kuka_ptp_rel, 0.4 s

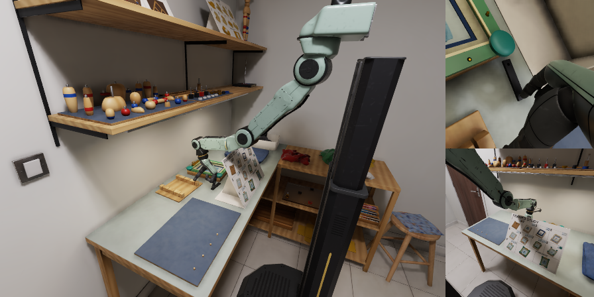R joints 10 33 44 -2 -97 144, 600 -96 46, 24 28 -93, -89 -33 -33, 76, tips 19 -12 148, 20 113 151, 8 52 89, -13 49 80. Torso joints 820. Base. Camera 34 889 741, 39 -84 -38, -90 -42 3

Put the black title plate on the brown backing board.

PTP_REL {A1 -4.60, A2 1.27, A3 -2.48, A4 1.55, A5 1.15, A6 4.51}
GRIP(75.0)
